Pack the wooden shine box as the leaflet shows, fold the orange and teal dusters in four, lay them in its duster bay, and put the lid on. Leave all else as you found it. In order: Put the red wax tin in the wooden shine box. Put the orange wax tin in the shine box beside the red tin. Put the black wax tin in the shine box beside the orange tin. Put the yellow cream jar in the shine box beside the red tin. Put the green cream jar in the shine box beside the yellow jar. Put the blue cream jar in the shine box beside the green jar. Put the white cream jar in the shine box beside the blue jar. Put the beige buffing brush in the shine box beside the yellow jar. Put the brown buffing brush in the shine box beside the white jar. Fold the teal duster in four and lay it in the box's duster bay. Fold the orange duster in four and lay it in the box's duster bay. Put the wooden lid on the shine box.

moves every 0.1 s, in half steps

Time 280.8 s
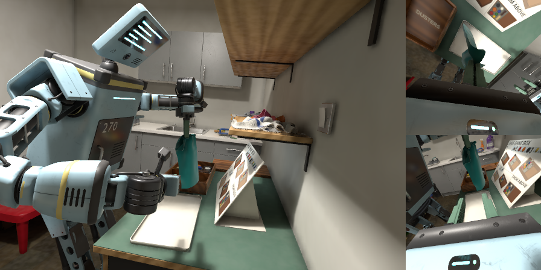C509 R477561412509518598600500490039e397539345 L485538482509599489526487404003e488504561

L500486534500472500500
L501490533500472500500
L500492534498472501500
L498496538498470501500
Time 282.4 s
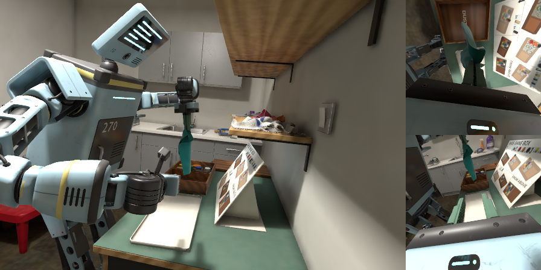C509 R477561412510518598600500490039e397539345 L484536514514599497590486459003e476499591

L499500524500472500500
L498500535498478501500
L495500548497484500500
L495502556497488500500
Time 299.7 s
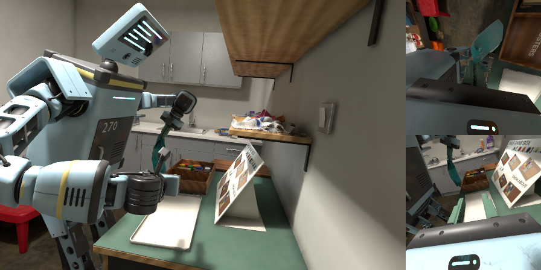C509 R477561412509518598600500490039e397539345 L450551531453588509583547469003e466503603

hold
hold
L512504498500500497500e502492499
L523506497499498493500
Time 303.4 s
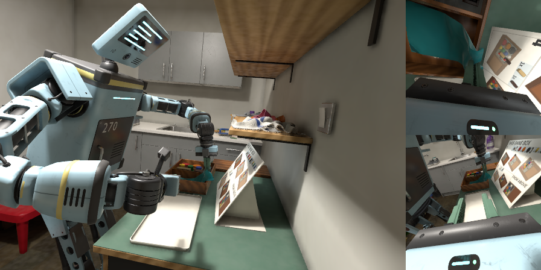C509 R477561412509518598600500490039e397539345 L514589527514599498597486482003e473514595

L491498502499500498500
L483496504499500496500
L474496506499500493500
L468496508499500493500
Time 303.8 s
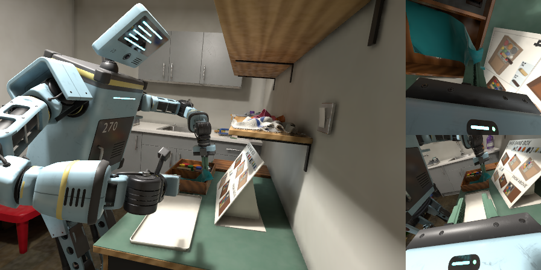C509 R477561412509518598600500490039e397539345 L511588528517599497597483482003e471514597

L465496508499502493500
L464496509499502493500
L462498508499502493500
L464502509499502493500
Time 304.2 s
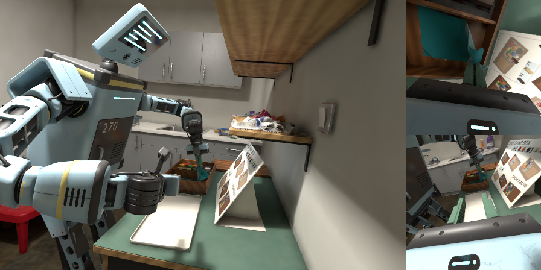C509 R477561412509518598600500490039e397539345 L503587529522597496596478481003e467515602

L464506509499502493500
L465508508498502494500
L465512508499502493500e483502517
L466514510499502493500
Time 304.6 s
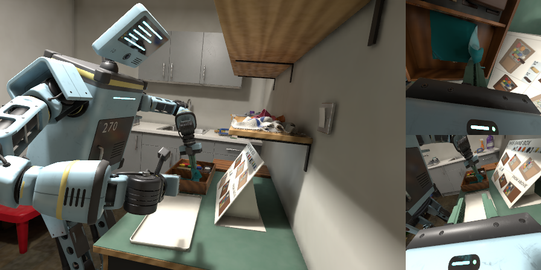C509 R477561412509518598600500490039e397539345 L496589531527596495594473480003e463516606

L468516508499500493500
L469518507499500496500
L472520507499500496500
L477518506499500496500
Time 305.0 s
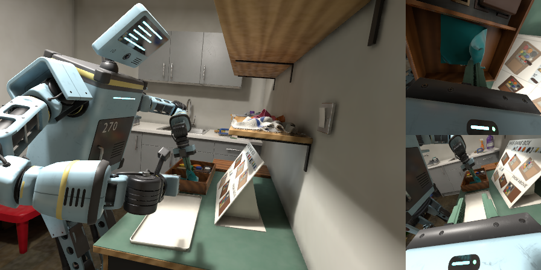C509 R477561412509518598600500490039e397539345 L489593533531595495593469480003e459518609

L483514504
L490510503
L496506501
L497502500499500498500
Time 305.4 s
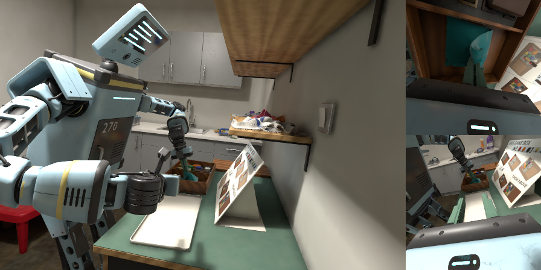C509 R477561412509518598600500490039e397539345 L487596534532595494592468480003e458519610

L500500500
hold
hold
hold
L496504501
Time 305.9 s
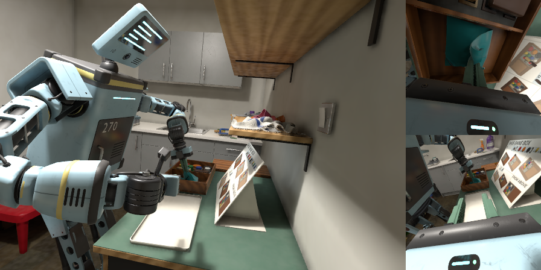C509 R477561412509518598600500490039e397539345 L487596534532594494592467480003e458519610

L491510502502502499500
L485518504502504499500
L483522504502504499500
L483524504503504500500
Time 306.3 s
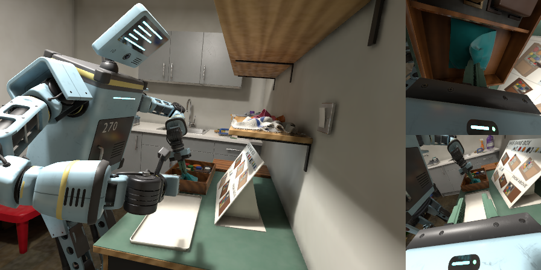C509 R477561412509518598600500490039e397539345 L484599535533594494592467478003e457521610

L483524504501504502500
L485524504500504500500
L484526506502504499500e488518505
L487524503e490520503
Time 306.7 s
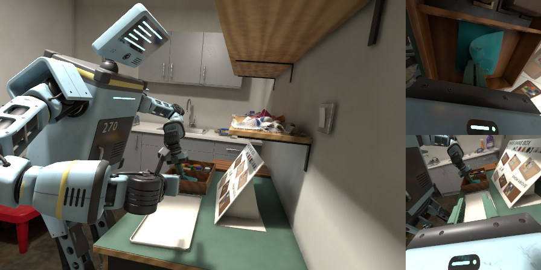C509 R477561412510518598600500490039e397539345 L481604536532595494591467474003e456524610

L490520503500502500500e491518502
L491516502500502500500e493514504
L496510501e493512504
hold
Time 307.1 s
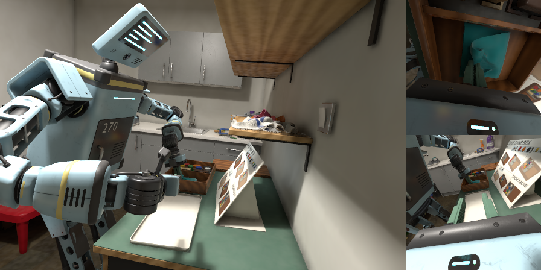C509 R477561412510518598600500490039e397539345 L479608536532594494591467473003e454527611

hold
L500500500
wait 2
L497500500500502500510
L494500499500502500513
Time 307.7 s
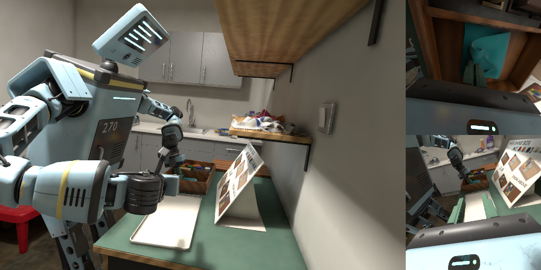C509 R477561412509518598600500490039e397539345 L479608536532594494591467473006e454528611

L491500502500500500500
L491498502500500500506
L491498502
L493498501
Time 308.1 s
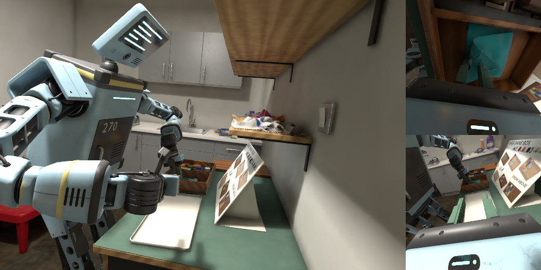C509 R477561412509518598600500490039e397539345 L477608536532594494590467473022e453528612

L496498501
hold
L498500501
hold
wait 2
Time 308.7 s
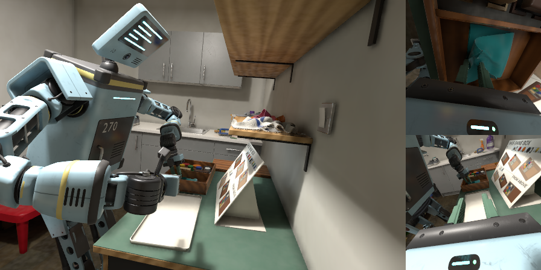C509 R477561412509518598600500490039e397539345 L476608537532594494590467473022e453528612

L496490501501500502500
L490478500502502506500
L486464501502504509500
L488456502503506510500
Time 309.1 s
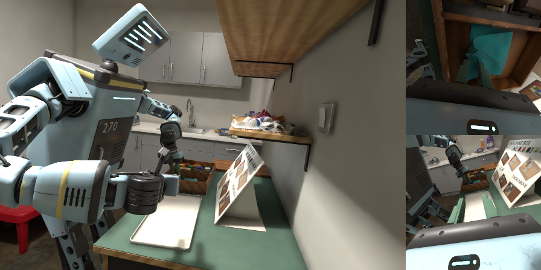C509 R477561412509518598600500490039e397539345 L474603537529596495591471471022e452526613

L494452499506508513500
L505452496506510516500
L511452494504510517500
L515454493504510517500
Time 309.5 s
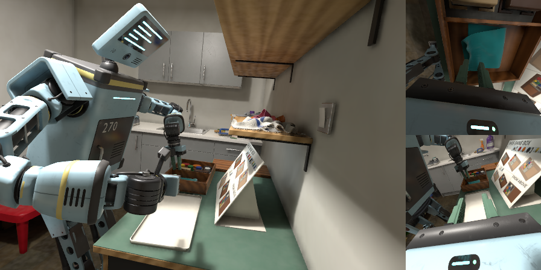C509 R477561412509518598600500490039e397539345 L474593536518598497592482464022e454521613

L515456493504510515500
L512462495505508512500
L507472496502506509500
L506482498501504507500
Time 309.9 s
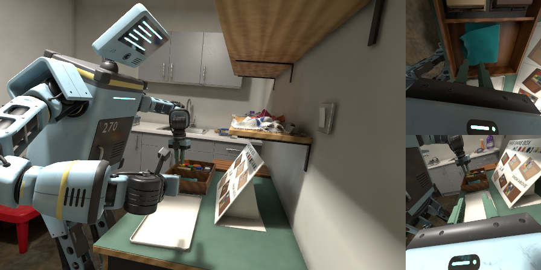C509 R477561412509518598600500490039e397539345 L477585535509600498590491458022e457517611

L504490499
hold
hold
hold
hold
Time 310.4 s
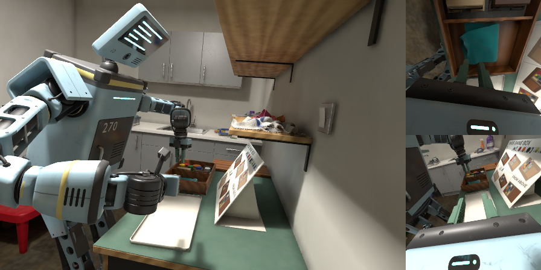C509 R477561412509518598600500490039e397539345 L477583535507600498590493457022e457517611

L500504503500508500500
L497508505501516502503
L495512509501524502500
L495514509501530502500
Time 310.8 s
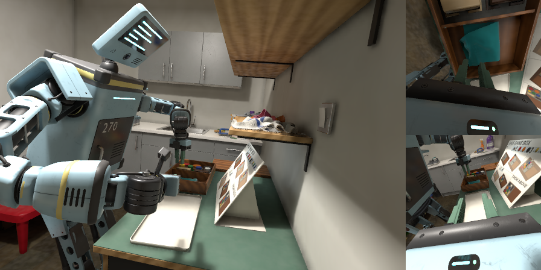C509 R477561412509518598600500490039e397539345 L477585536506600498583494445025e456517611

L493516511503534503500
L493516511503536503503
L495516512500536503500
L495514512500536503500
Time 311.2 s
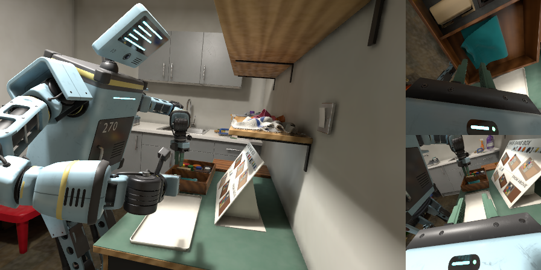C509 R477561412509518598600500490039e397539345 L475589539503600498566496425028e454518613

L495514512503534503500e495494504
L495516509503534503504
L495516509501534502500
L493518511503536503500
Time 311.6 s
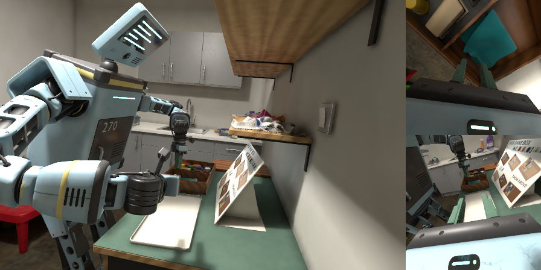C509 R477561412509518598600500490039e397539345 L474592541501600500545499411032e453517613

L495520512501536502500
L496526514501534502500
L496534517500534500500
L494538518498534501500
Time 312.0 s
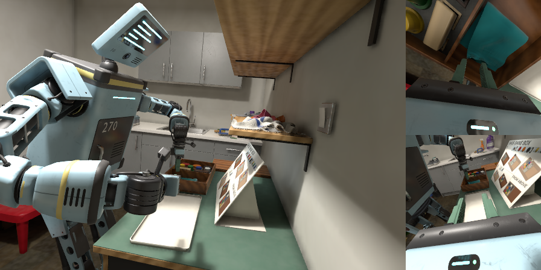C509 R477561412509518598600500490039e397539345 L473598544500600500520500402032e452519614

L494536515500532500500
L495532512500526500500
L498524510500520500500
L498516507500514500500
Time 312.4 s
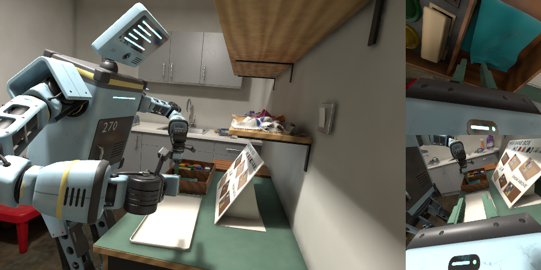C509 R477561412509518598600500490039e397539345 L472604547500600500501500400032e450520615

L500508503500508500500
hold
hold
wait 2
L500504500
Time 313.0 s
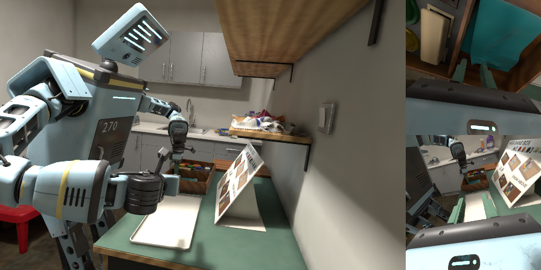C509 R477561412509518598600500490039e397539345 L472605547500600500499500400032e450521615

L500510500
L500518500
L498522501
L497522500e507502496
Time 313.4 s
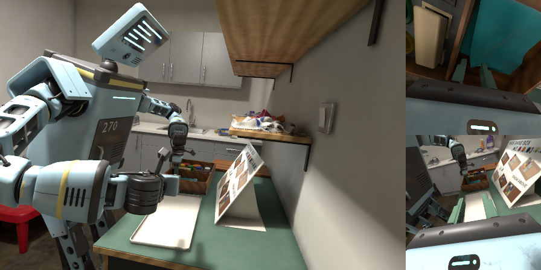C509 R477561412509518598600500490039e397539345 L472609547500600500499500400032e451522614

L500518500
L502512499
L500508500
L498506501
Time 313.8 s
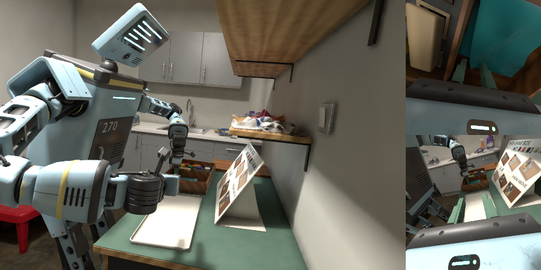C509 R477561412509518598600500490039e397539345 L472611547500600500499500400032e452522613

hold
L498504501500500500500
hold
L498504501500500500495
hold
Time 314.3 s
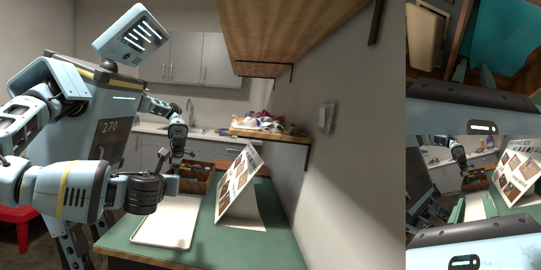C509 R477561412509518598600500490039e397539345 L472611547501600499499499400027e452522614

L498504504501500502495
L499504506
L499504506501500502495
L498504507
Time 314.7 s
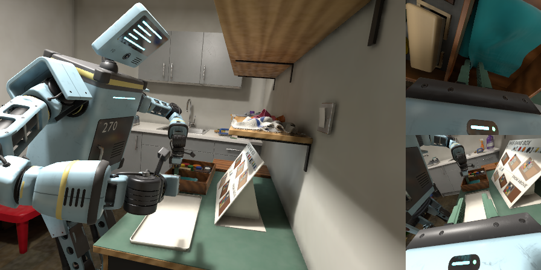C509 R477561412509518598600500490039e397539345 L472611547500600499499499400017e451522614

L498502507503500500495
L499502506
L499504506
L498502504500500500494
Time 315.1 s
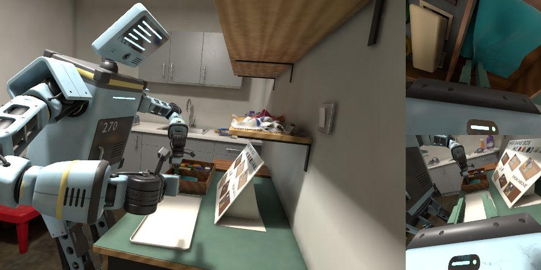C509 R477561412509518598600500490039e397539345 L472611548501600500499500400012e451522614

L498502504500498500494
L498502501501500502495
L500502500501500502500
hold
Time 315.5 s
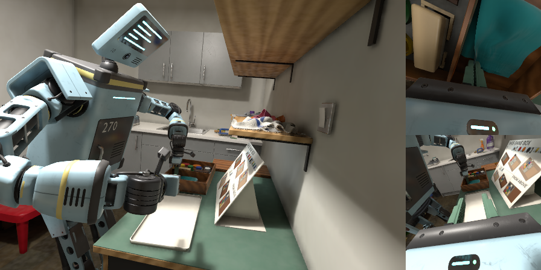C509 R477561412509518598600500490039e397539345 L472611548500600500499500400002e451522614

hold
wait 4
L503500503503502500500
L505496503507504499500
L511494507512508498500
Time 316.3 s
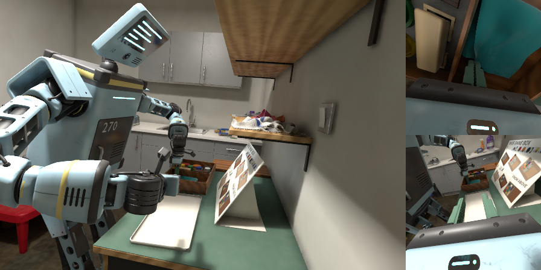C509 R477561412509518598600500490039e397539345 L473611549501600503497503400002e451522614

L514492507514512499500
L515494509514512499500
L513498510513510500500
L509502508510508500500
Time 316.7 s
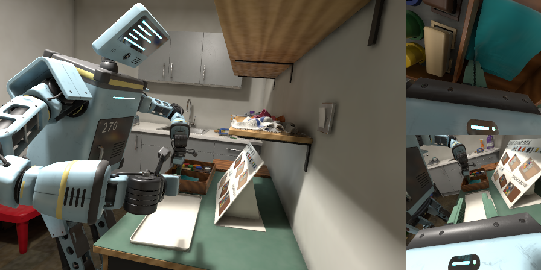C509 R477561412509518598600500490039e397539345 L476610551502599513489513401002e455522611

L507502505507506499500
hold
L501500502
hold
hold
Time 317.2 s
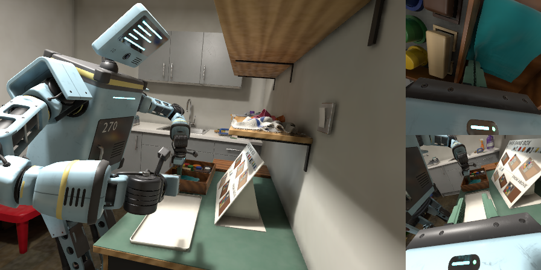C509 R477561412509518598600500490039e397539345 L477610551503599515488515402002e456523611

hold
L500498497502500499512
L498496494502500499514
L499496493
L499498496
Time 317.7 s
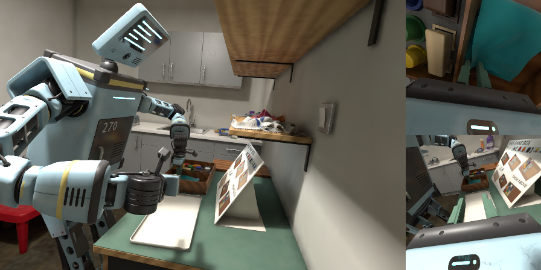C509 R477561412509518598600500490039e397539345 L476609550503599516488516402016e457523610

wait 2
L500500500
hold
L502498499
L500488497498500501500
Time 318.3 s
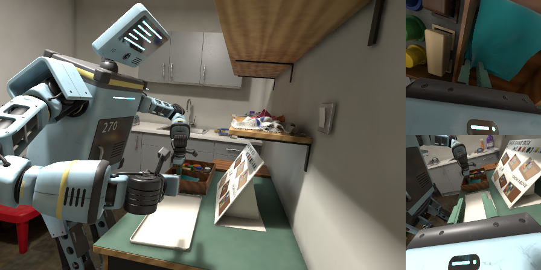C509 R477561412509518598600500490039e397539345 L476609550503599515488516402016e457523610

L499474496
L499458493496500501500
L503448487493500501506
L504444486491500502500
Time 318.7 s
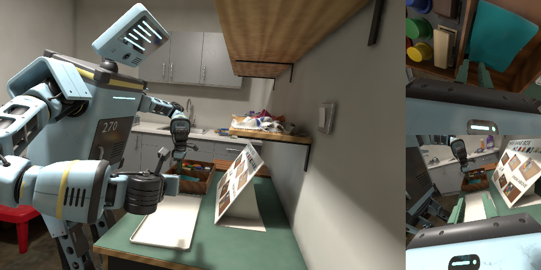C509 R477561412509518598600500490039e397539345 L476599548503599511487512401022e455520612

L506444482491502502503
L506444479490502503500e498472507
L506446479490502503503
L506450482491500502500
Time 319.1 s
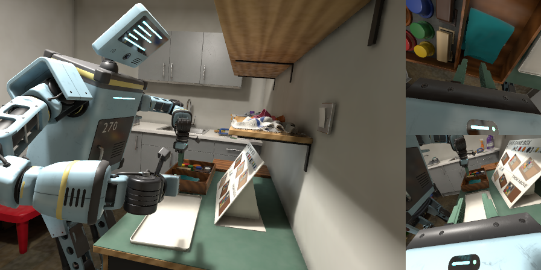C509 R477561412509518598600500490039e397539345 L478587544501600504486504401028e454515613

L504458483493500501500
L505468488493500501500
L504478492
L502488496
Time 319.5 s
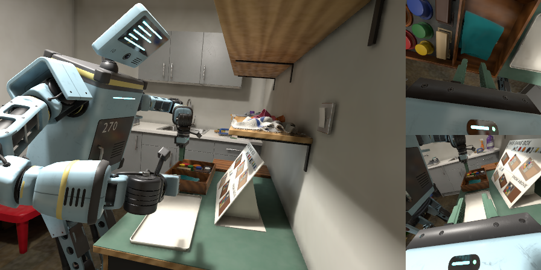C509 R477561412509518598600500490039e397539345 L478581542501600500486500401028e454513614

L500496497498502501500
hold
L501502502500500500500
hold
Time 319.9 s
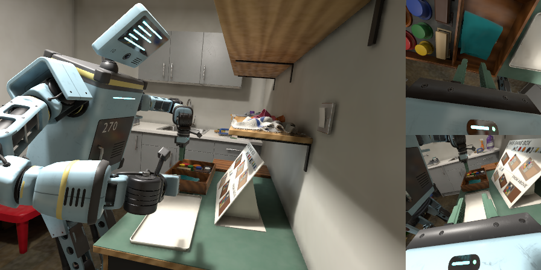C509 R477561412509518598600500490039e397539345 L478581541500600500485500401028e454513614

hold
hold
L507480505499502496500
L515458509498504491503
L526434512498508488500
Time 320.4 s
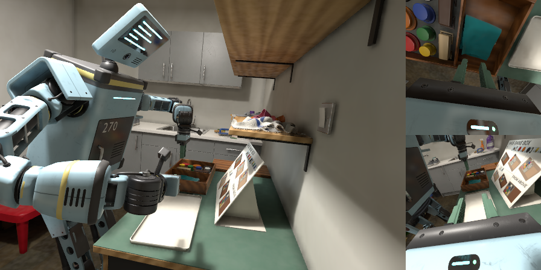C509 R477561412509518598600500490039e397539345 L480576542504600499484500401031e452511615

L531418516497510487500
L535408520496510483500
L535408520496510483500
L538410521497510484500
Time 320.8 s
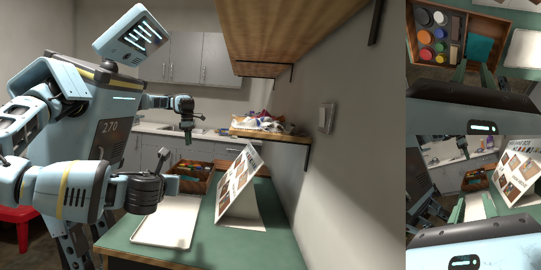C509 R477561412509518598600500490039e397539345 L487558546515599496477499403031e446507619

L541412521497510484503
L548416523494510484500
L554420525494510484500
L564424527494510484500
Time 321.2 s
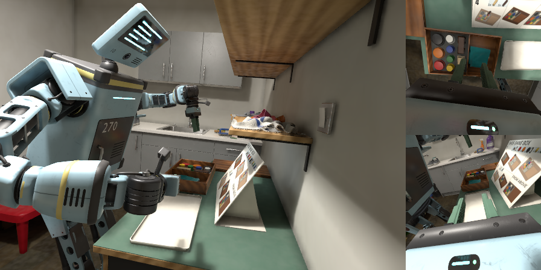C509 R477561412509518598600500490039e397539345 L497539551526596491469499405034e442504620

L570430528493510482500e497482500
L573434528493510482500
L572436531494510484500
L572438531494510484500
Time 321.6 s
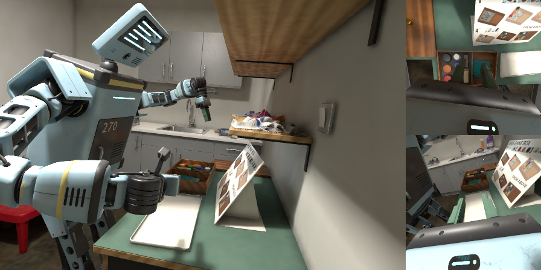C509 R477561412509518598600500490039e397539345 L512524558536592484462499408034e443501620

L575438528493510482500
L578440529493512482500
L583446525493512482500
L587456521494510484500
